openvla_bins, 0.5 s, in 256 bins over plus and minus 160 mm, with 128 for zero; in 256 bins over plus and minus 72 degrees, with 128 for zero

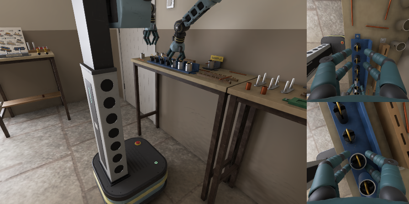R 136 -263 1012, -9 66 74, 96 -13 23, 32, tips 19 -24 131, 19 24 131, -19 24 131, -19 -24 131. L -15 -441 1174, 2 91 42, 82 -26 51, 26, tips 19 22 131, 19 -21 131, -19 -21 131, -19 21 131. Base. Camera 1063, -1 -90 -43

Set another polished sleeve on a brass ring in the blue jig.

143 90 85 120 129 126 73 128 128 128 128 128 128 128 128 128 128 128 128 93 101 198 128 102 116 75 128 128 128 128 128 128 128 128 128 128 128 128 128 128 128
